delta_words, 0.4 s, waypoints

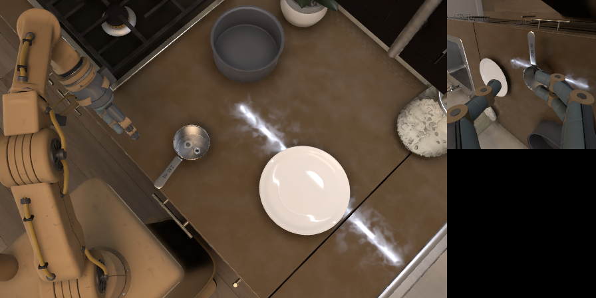R -181 789 262, 45 79 -42, -59 61 53, 36, tips 0 -30 122, 10 21 123, -10 21 123. Camera 985, 0 96 27, 100 0 0

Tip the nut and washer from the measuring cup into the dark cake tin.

R right 3 down 39 away 8 tipnear 9 ccw 2 tipright 10 close 16t500509500i500497500m500497500
